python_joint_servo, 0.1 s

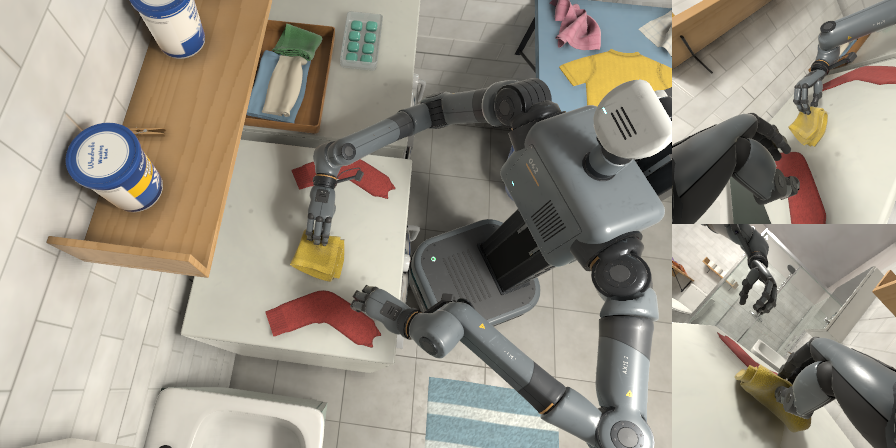R joints 12 37 -6 102 97 -53 -56, 598 -158 907, 32 55 -77, 38 67 64, 3, tips 17 42 121, 25 61 125, 6 61 124, -13 55 121. L joints 60 75 -66 128 66 -35 23, 544 68 990, 14 -17 -98, -59 78 -22, 34, tips 17 -22 123, 26 -73 125, 6 -72 124, -15 -72 121. Torso joints 637. Base. Camera 692 213 2095, -11 -31 -94, -94 34 0
right.servo_j([0.216, 0.641, -0.105, 1.775, 1.698, -0.928, -0.985])
right.gripper.move(0.003)
right.move_thumb(0.017, 0.042, 0.121)
right.move_index(0.025, 0.061, 0.125)
right.move_middle(0.006, 0.061, 0.124)
right.move_ring(-0.013, 0.055, 0.121)
left.servo_j([1.054, 1.317, -1.149, 2.230, 1.158, -0.608, 0.399])
left.gripper.move(0.034)
left.move_thumb(0.017, -0.022, 0.123)
left.move_index(0.026, -0.073, 0.125)
left.move_middle(0.006, -0.072, 0.124)
left.move_ring(-0.015, -0.072, 0.121)
torso.move(0.637)
base.move(0.000, 0.000, 0.000)

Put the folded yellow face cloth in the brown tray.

right.servo_j([0.217, 0.656, -0.092, 1.814, 1.690, -0.921, -0.934])
right.gripper.move(0.000)
right.move_thumb(0.020, 0.063, 0.111)
right.move_index(0.024, 0.043, 0.117)
right.move_middle(0.006, 0.051, 0.120)
left.move_index(0.026, -0.072, 0.125)
left.move_middle(0.006, -0.073, 0.124)
